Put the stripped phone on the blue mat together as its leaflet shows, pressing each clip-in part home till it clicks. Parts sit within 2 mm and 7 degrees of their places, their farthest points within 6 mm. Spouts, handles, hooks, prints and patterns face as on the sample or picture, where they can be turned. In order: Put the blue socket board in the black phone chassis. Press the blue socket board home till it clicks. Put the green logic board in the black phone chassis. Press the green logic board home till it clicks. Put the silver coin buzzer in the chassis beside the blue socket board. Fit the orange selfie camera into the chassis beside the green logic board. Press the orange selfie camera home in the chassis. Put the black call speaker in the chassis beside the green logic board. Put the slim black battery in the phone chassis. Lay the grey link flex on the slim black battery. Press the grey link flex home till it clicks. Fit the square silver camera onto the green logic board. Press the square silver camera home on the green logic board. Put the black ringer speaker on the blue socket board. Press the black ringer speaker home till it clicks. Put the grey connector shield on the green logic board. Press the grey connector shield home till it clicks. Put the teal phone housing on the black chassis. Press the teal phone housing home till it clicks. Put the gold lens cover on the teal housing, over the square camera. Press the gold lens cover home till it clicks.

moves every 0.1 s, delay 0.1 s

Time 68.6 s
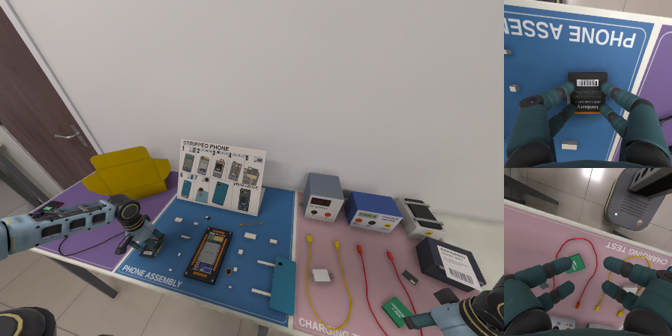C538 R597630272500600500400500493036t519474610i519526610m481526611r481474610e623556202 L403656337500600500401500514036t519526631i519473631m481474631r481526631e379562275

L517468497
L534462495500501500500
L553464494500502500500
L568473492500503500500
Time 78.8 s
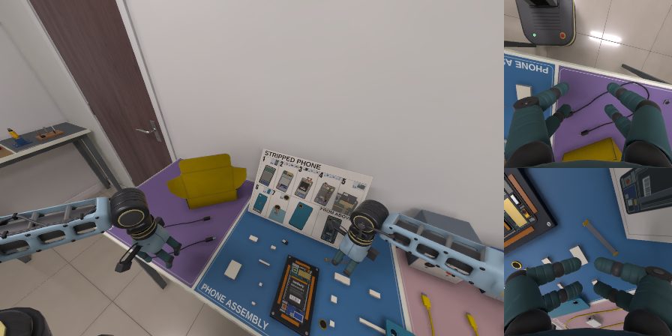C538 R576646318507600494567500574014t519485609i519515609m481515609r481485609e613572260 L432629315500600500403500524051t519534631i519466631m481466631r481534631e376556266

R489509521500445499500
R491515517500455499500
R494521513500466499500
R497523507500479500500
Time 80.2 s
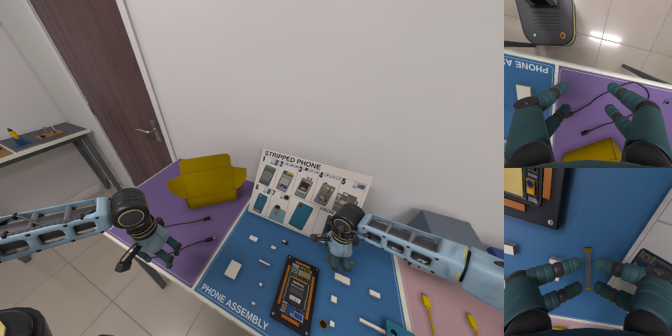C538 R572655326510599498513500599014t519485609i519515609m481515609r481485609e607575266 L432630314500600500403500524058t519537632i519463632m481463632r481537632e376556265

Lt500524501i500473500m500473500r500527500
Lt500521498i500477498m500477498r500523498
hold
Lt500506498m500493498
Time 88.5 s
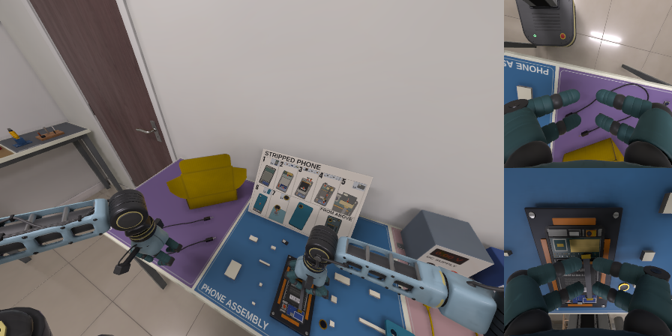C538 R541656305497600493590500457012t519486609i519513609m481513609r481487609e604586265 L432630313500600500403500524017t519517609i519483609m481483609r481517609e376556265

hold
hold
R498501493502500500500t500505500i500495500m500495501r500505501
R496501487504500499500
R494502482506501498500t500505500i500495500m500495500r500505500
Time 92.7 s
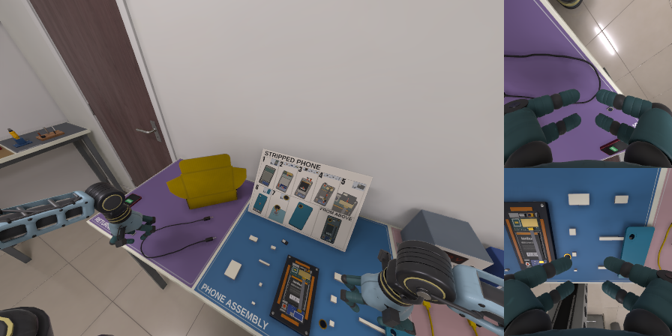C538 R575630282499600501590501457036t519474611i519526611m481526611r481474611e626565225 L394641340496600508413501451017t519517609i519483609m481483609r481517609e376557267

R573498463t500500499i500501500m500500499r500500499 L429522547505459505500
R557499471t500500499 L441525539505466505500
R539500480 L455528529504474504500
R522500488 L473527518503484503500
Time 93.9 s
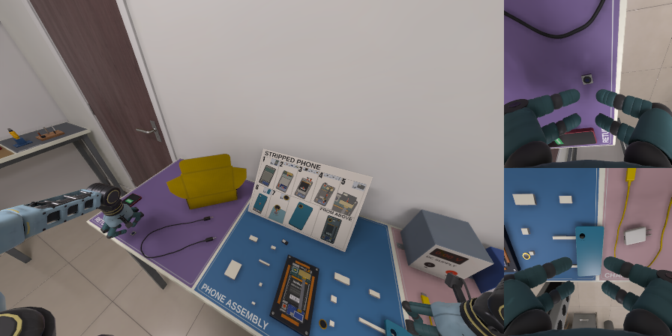C538 R597630271500600500590500457036t519474610i519526610m481526610r481474610e623555202 L371655355486598510444500417017t519517609i519483609m481483609r481517609e382565282

L498505498500485500500
L498510498500481500500
L498513498500481500500
L499516498
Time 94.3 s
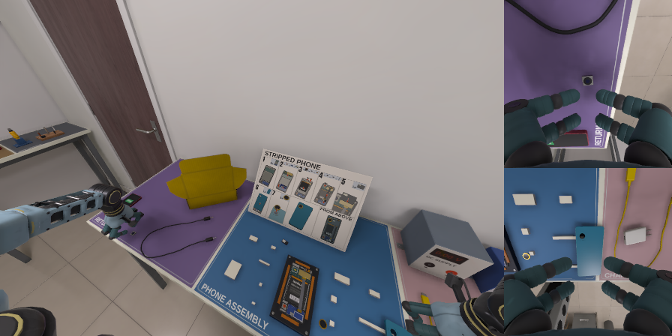C538 R597630271500600500590500457036t519474610i519526610m481526610r481474610e623555202 L370657355484599507458500409017t519517609i519483609m481483609r481517609e383567283

L500517498500492500500
L500515499
L500512499e505503508
Re501504499
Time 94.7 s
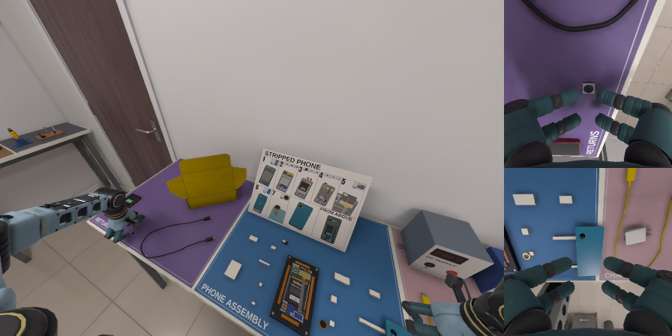C538 R597630271500600500590500457036t519474610i519526610m481526610r481474610e623555202 L370662354484599506465500406017t519517609i519483609m481483609r481517609e385569285

hold
hold
hold
hold
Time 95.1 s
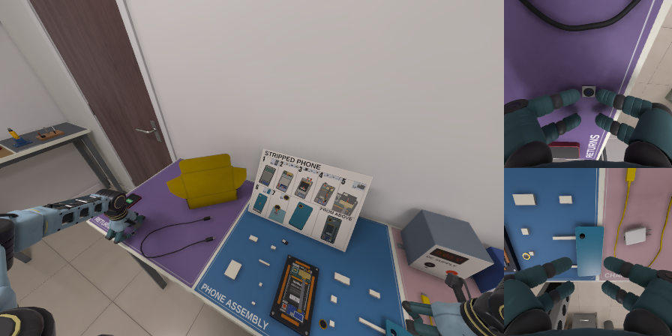C538 R597629271500600500590500457036t519474610i519526610m481526610r481474610e623555202 L370663354484599506465500406017t519517609i519483609m481483609r481517609e385568286

hold
Lt500495500i500505500m500505500r500495500
hold
Lt500495500i500505500m500505500r500495500
Lt500495500i500505500m500505500r500495500
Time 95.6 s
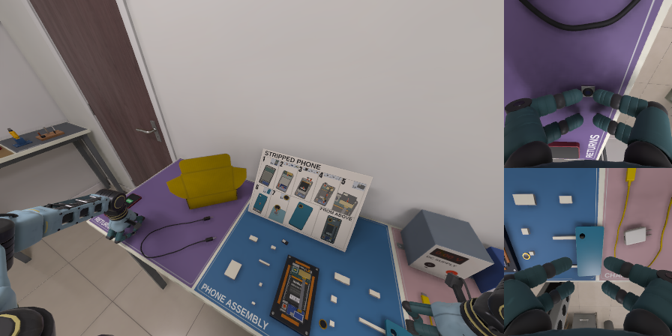C538 R597629271500600500590500457036t519474610i519526610m481526610r481474610e623555202 L370663354484599506465500406009t519512609i519487609m481488609r481513609e385568286

Lt500501500i500500499m500505500r500495500
Lt500501500i500499500m500505500r500495500
Lm500505500r500495500
L500500499i500501500m500501500r500499500
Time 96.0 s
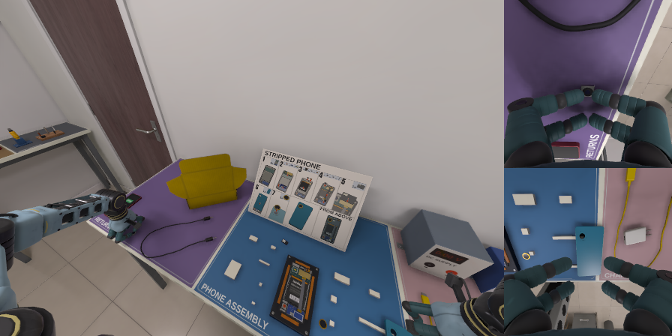C538 R597630271500600500590500457036t519474610i519526610m481526610r481474610e623555202 L370663354484599506465500406008t519512609i519488609m481493609r481507609e385568286

Lt500498499i500503499m500501498r500499498
hold
L500499499
L501495499r500499499
L503487498500501500500
L514473496500504500500
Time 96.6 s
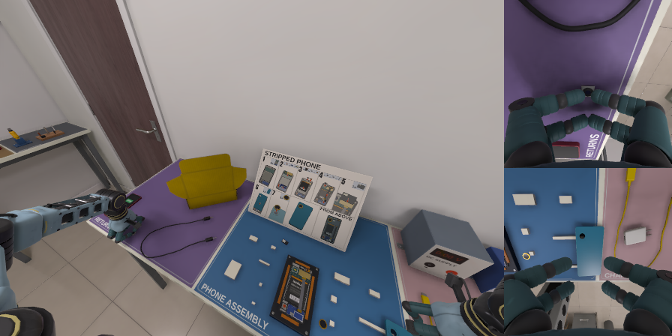C538 R597629271500600500590500457036t519474610i519526610m481526610r481474610e623555202 L370662354484599506464500407006t519511609i519489609m481493608r481507608e385568286

L528460493500508500500
L548458490500514500500
L565465486500518500500
L578478484500522500500t500498499i500503498m500502499r500498499
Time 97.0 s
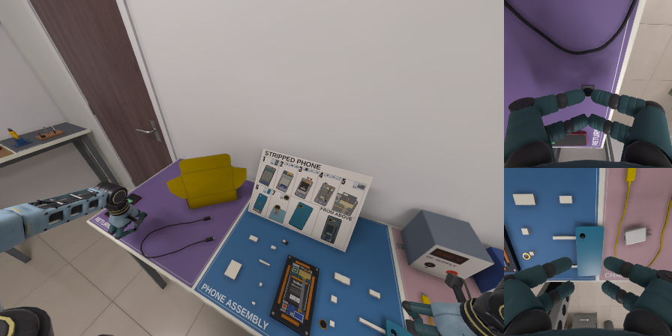C538 R597629271500600500590500457036t519474610i519526610m481526610r481474610e623555202 L382651352484598508454500411006t519511609i519489609m481493608r481507608e381563280

L584488483500524500500
L586495482500525500500i500504498m500503499r500497499
L587498481500525500500
L588499481500525499500
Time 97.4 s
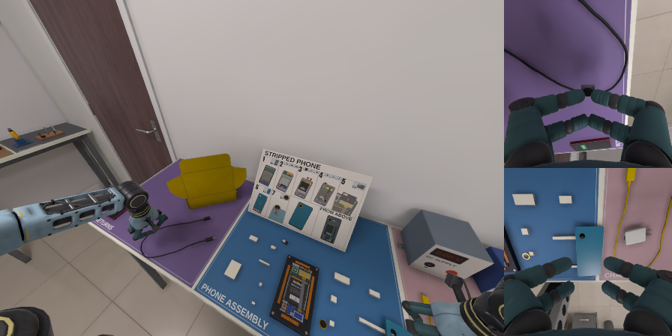C538 R597630271500600500590500456036t519474610i519526610m481526610r481474610e623555202 L407648347486598512433500426006t519511609i519489609m481494608r481507608e381563280

L588499480500525499500t500497498i500504497e514509525
L588499481500525499500
L588500481499525499500
L587500481499524499500t500498499i500504498
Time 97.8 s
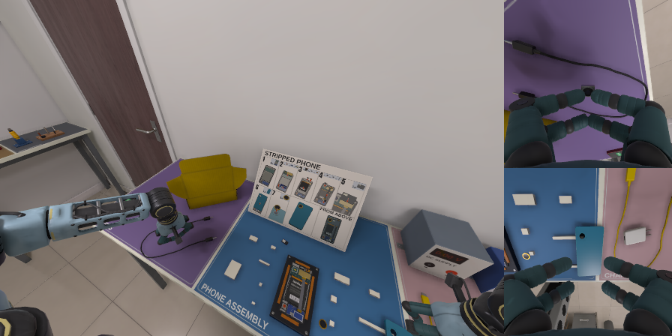C538 R597630271500600500590500457036t519474610i519526610m481526610r481474610e623555202 L434648342490598515416500446006t519511609i519489609m481494608r481507608e385566288

L587500481499524499500t500497499i500504497
L586499481500525499500t500498499i500503498m500501499r500499499
L586499481500525499500e546517541
L586499481500525499500e553515541
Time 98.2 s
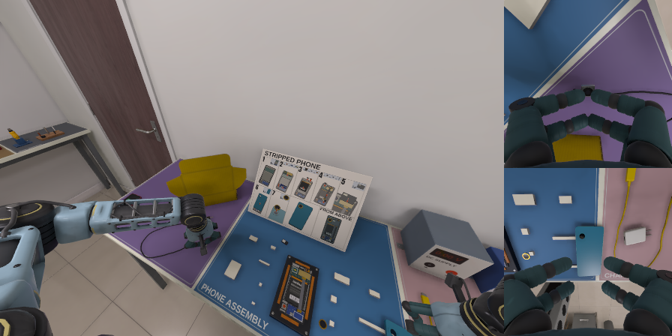C538 R596630271500600500590500457036t519474610i519526610m481526610r481474610e623555202 L461648336494598516405499469006t519511609i519489609m481494608r481507608e396572300

L586499481500525500500
L586499481500525500500
L586499481500525499500
L586499481500524499500
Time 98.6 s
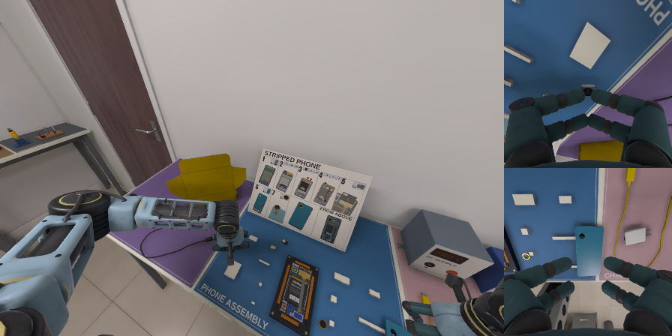C538 R596629271500600500590500457036t519474610i519526610m481526610r481474610e623555202 L484648332498599517400499492006t519511609i519489609m481494608r481507608e410575309

L586499481500524499500
L586499481500525499500m500502499r500498499e575508513
L585499482500525499500i500504498e576505507
L583500482500524499500t500497498i500504497m500503498r500497498e574503501
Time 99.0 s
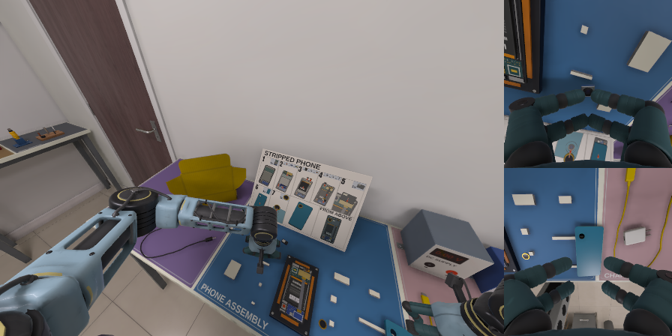C538 R596630271500600500590500457036t519474610i519526610m481526610r481474610e623555201 L514648326503599517402499521006t519511609i519489609m481494608r481507608e438580316

L577502483500522499500e570503495
L561510487501518499500
L543518491501513498500
L524522495
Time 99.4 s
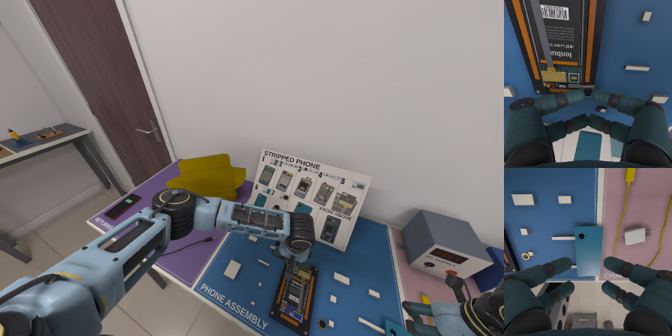C538 R596630271500600500590500457036t519474610i519526610m481526610r481474610e622555202 L535650322506599516409499541006t519511609i519489609m481494608r481507608e456581315

L510520497
L502513499500501499500
Lm500502499
Lt500498499i500503498m500501499r500499499
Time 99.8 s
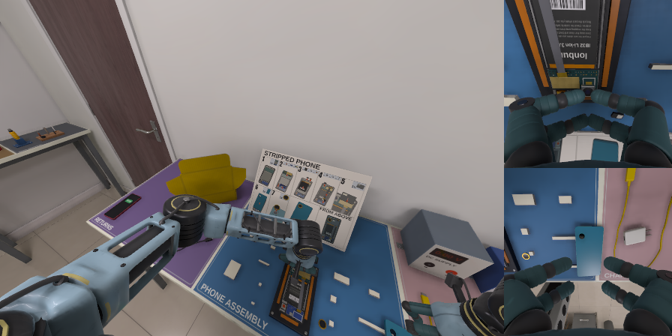C538 R596630271500600500590500457036t519474610i519526610m481526610r481474610e623555202 L538655321507599516410500544006t519511609i519489609m481494608r481507608e460583313

hold
hold
hold
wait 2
L498500500
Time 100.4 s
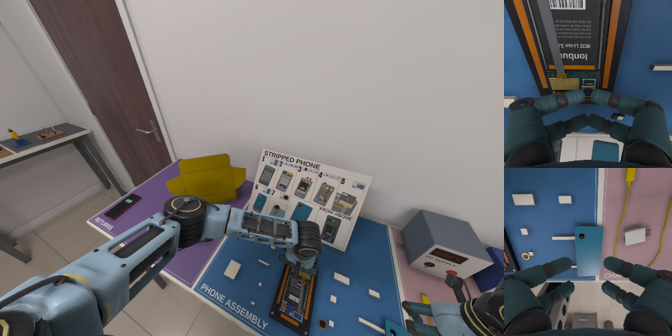C538 R596630271500600500590500457036t519474610i519526610m481526610r481474610e623555202 L538656321507599515410500544006t519511609i519489609m481494608r481507608e460584313

L497500500
hold
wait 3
L499501499
L499503498500499500500
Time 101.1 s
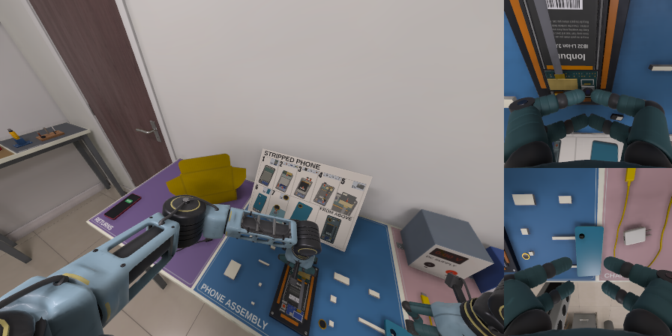C538 R596630271500600500590500457036t519474610i519526610m481526610r481474610e623555202 L538656321507599515410500544006t519511609i519489609m481494608r481507608e459584313

L499505498
L499505499
L499504499
L499504500
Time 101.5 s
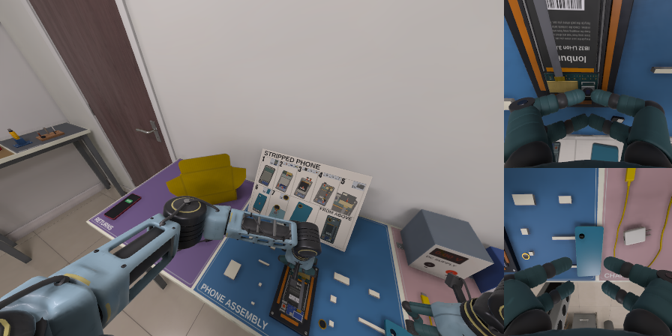C538 R596630271500600500590500457036t519474610i519526610m481526610r481474610e623555202 L538657321507599515410500543006t519511609i519489609m481494608r481507608e459584312

L499504500
L499504500
L499507499
L499512499
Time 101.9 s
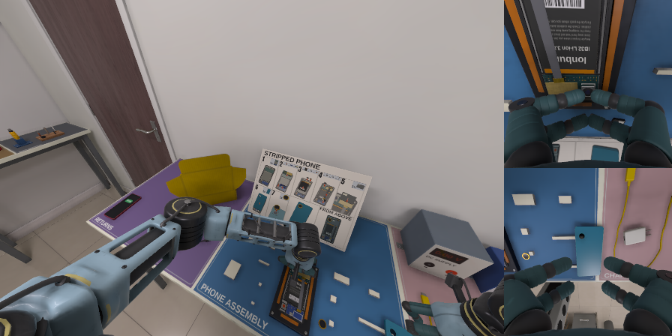C538 R596630271500600500590500457036t519474610i519526610m481526610r481474610e623555202 L538658321507599515410500543006t519511609i519489609m481494608r481507608e460585312

L499517499m500502499r500498499
L499520499
L499520499t500497500r500497498
L499518499i500504500m500503498
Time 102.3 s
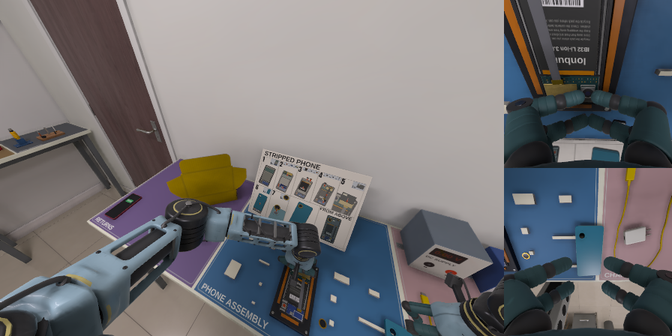C537 R597630271500600500590500456036t519474610i519526610m481526610r481474610e623556203 L539660322507599515410500543006t519511606i519488606m481494608r481507608e461586313

L499511499
L499505499
L499500499502499499500
L499497499
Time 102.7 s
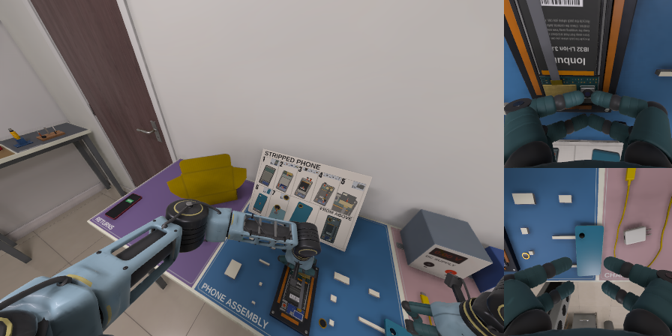C538 R597630271500600500590500457036t519474610i519526610m481526610r481474610e623556202 L538659322507599514410500543006t519511606i519488605m481494608r481507608e461586312

L499497499
hold
Li500505498
hold
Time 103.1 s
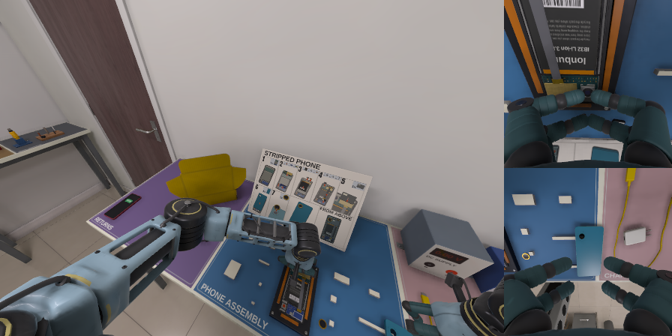C538 R596629271500600500590500457036t519474610i519526610m481526610r481474610e623555202 L538658321507599515410500543006t519511608i519488608m481494608r481507608e460585312

hold
L499499499t500498499i500502499m500501499r500499499
L499498499t500500499i500500499m500501500r500501500
L499497499t500502500i500498500m500498500r500502500
L499495499t500504500i500496500m500496500r500504500
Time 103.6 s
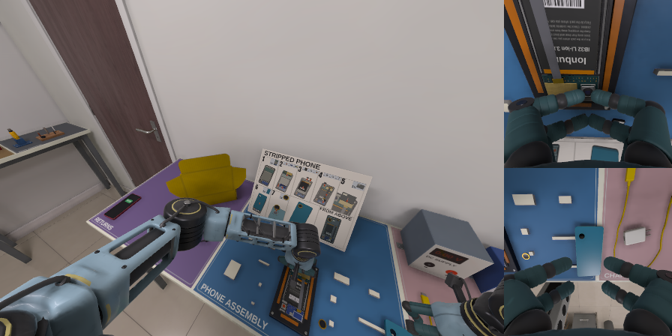C538 R596630271500600500590500457036t519474610i519526610m481526610r481474610e623555201 L538658321507598516409500543007t519511608i519488608m481493608r481508609e459585312

L499493499i500498500m500494500r500505500
L499491500t500502500i500499500m500494500r500505500
L499492500
Li500500501m500497501
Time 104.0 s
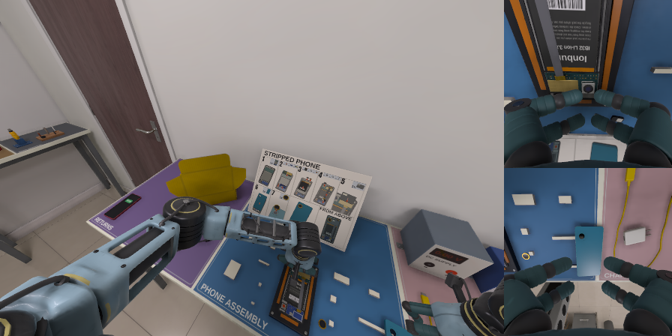C538 R596630271500600500590500457036t519474610i519526610m481526610r481474610e623555202 L538656321507598516409500542012t519515609i519486608m481487608r481513608e459584313

Lr500501501
L499499499t500500501
hold
Lr500501500
Lt500495500i500505500m500505500r500495500
L499501500
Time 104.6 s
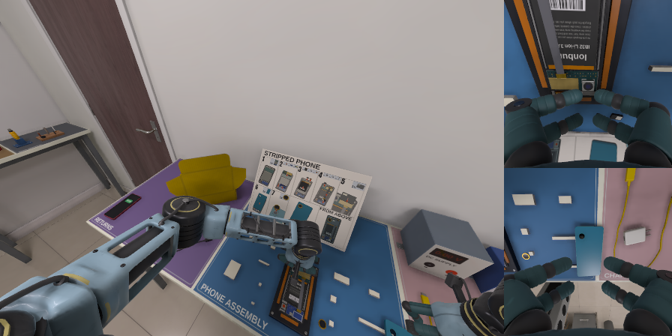C538 R596630271500600500590500457036t519474610i519526610m481526610r481474610e623555202 L538655321507598516409500542010t519514609i519487609m481487609r481514609e459584313

L500502500t500495500i500505500m500505500r500495500
L500503500t500495500i500505500m500505500r500495500
L500503500t500495500i500505500m500505500r500495500
L499503500t500499499i500501499m500501499r500499499
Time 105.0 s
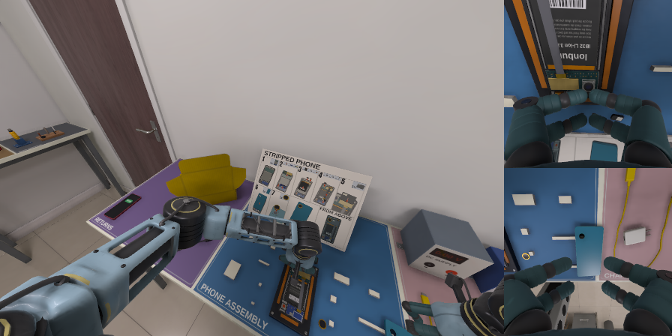C538 R596630271500600500590500457036t519474610i519526610m481526610r481474610e623555202 L538656321507598516409500542000t519507609i519493609m481493609r481507609e459584313

L499503500t500497498i500505497m500504497r500496497
L498505500i500503498m500503498r500497498
L498508499t500498499
L498511499
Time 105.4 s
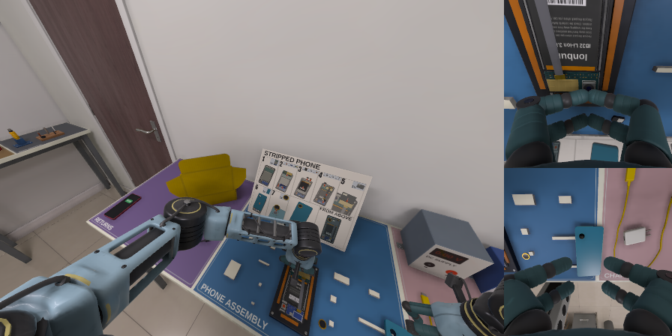C538 R596630271500600500590500457036t519474610i519526610m481526610r481474610e623555202 L538658321507598516409500542000t519506609i519494609m481494609r481506609e460585312

L499514499e504504497
L499520499t500497498i500505497m500506496r500494496e505505496
L498525499t500495498i500508496m500509494r500491494
L498524499t500495499i500509497m500509493r500491493
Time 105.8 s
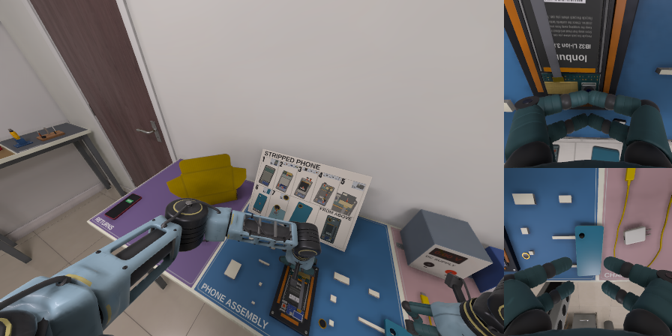C537 R597630271500600500590500456036t519474610i519526610m481526610r481474610e623556203 L539660322507599515410500543000t519505604i519495604m481494609r481506609e461585313

L498521499i500508499
L498513499
L500501502500500500500
hold
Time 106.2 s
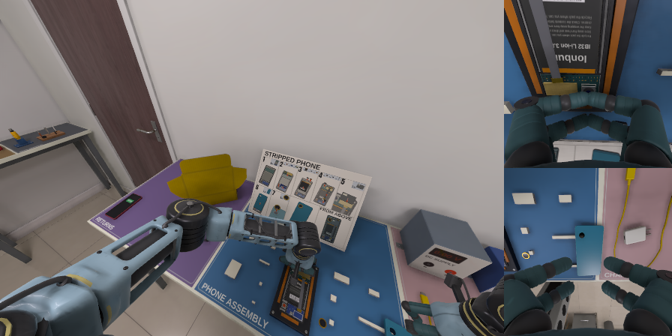C538 R597630271500600500590500456036t519474610i519526610m481526610r481474610e623556203 L539660322507599513410501543000t518505604i519495604m481495608r481505608e461585313

hold
R499499500
hold
L500503501
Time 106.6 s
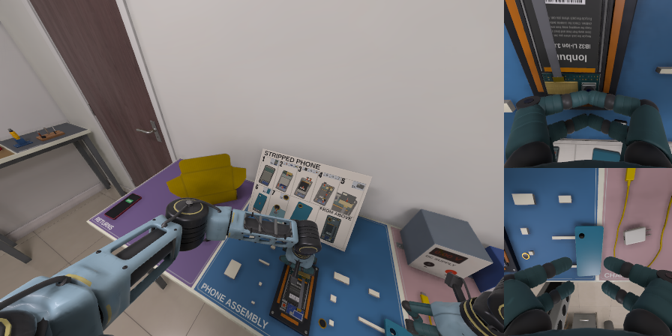C538 R596630271500600500590500457036t519474610i519526610m481526610r481474610e623556202 L539659322507599513410501543000t519505606i519495606m481495608r481505608e461585313

L499502500
L499501500t500497499i500506497m500507494r500493494
L499501500i500506496
L499500500t500498498i500505496
L498499499m500506494r500494494
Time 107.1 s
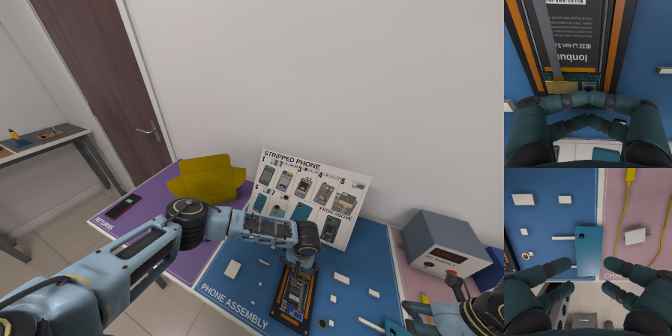C538 R596630271500600500590500457036t519474610i519526610m481526610r481474610e623556202 L539659322507599513410501543000t519505606i519495606m481495608r481505608e460585312

L498498499t500497498
L498495499502500499500i500506496m500507494r500493494
L497492498503500499500t500496498
L497490498i500507496
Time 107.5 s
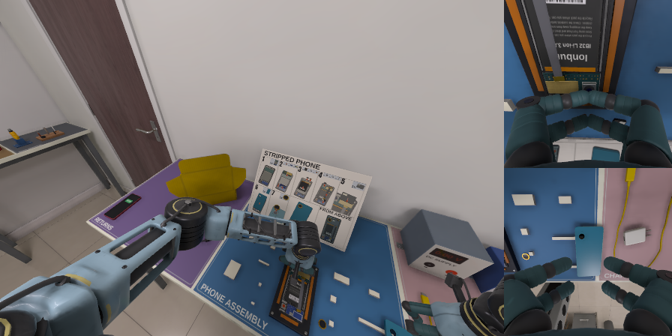C538 R596630271500600500590500457036t519474610i519526610m481526610r481474610e622555201 L538658321507599514410501543000t519506607i519495606m481495607r481506608e460584312

L498490498t500495498r500492495
L499492499m500508495
hold
Li500508495r500492494
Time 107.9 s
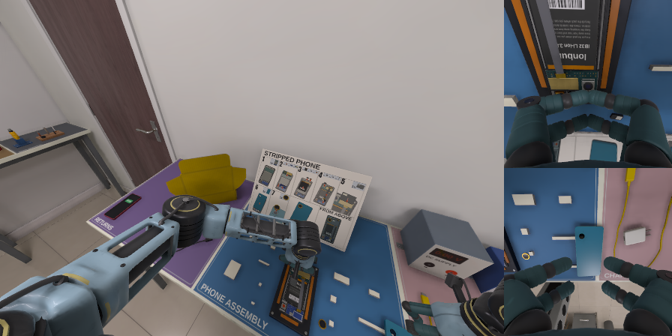C538 R596630271500600500590500457036t519474610i519526610m481526610r481474610e623555202 L538655321508598516410500543000t519506608i519495607m481495608r481505608e459583313

Lt500496498i500506496m500506495r500494495
Lt500500499i500501499m500501499r500499499
Lt500501500i500500499m500500499r500500499
Li500500499m500500499r500500499
L499494500t500504501i500496500m500497500r500503500
L498488503t500510501i500489501m500490501r500510501
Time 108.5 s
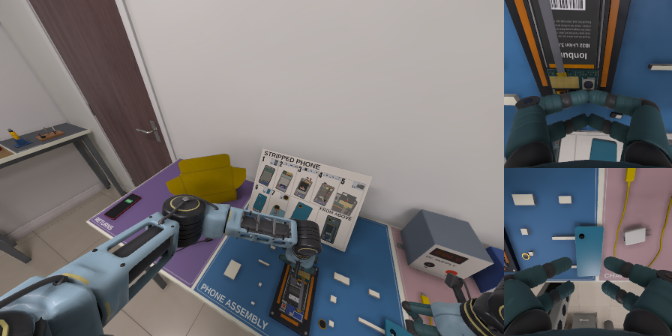C538 R596630271500600500590500457036t519474610i519526610m481526610r481474610e623555202 L538655321508598516410500543000t519507608i519493608m481493608r481507608e459583313

L496481515500504500500t500514501i500485501m500485501r500515501
L494478529500508500500t500511500i500487501
L492482549500513500500i500493500
L490490562500517500500
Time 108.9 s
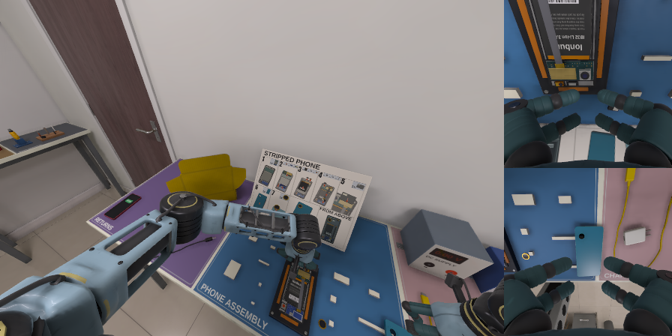C538 R596630271500600500590500457036t519474610i519526610m481526610r481474610e623555202 L537650326508598516412500547025t519521609i519479609m481480609r481520609e457580315

L491502561500517500500r500501500
L492512551501514500500
L494517533501509500500
L496517517t500499500i500501500m500501500r500499500
